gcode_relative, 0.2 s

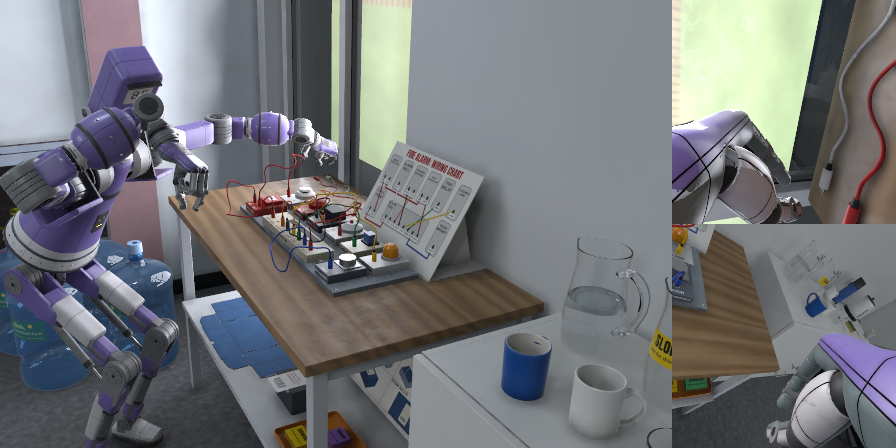R 524 -281 1066, 1 -24 -97, 100 -1 1, 6, tips 15 32 125, 16 62 125, 7 43 74, -10 40 66. L 455 787 871, -34 58 -74, -87 -50 1, 7, tips 15 -31 125, 15 -62 125, 6 -44 74, -10 -40 66. Base. Camera 1278 -1474 1552, -30 88 -36, 95 33 1

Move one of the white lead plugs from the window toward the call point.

T1 G91 G1 X-1.5 Y1.8 Z-0.3 A-0.5 B-0.1 C0.9 S6.6
T2 G91 G1 X4.9 Y5.5 Z-12.6 A0.0 B0.0 C0.0 S6.8
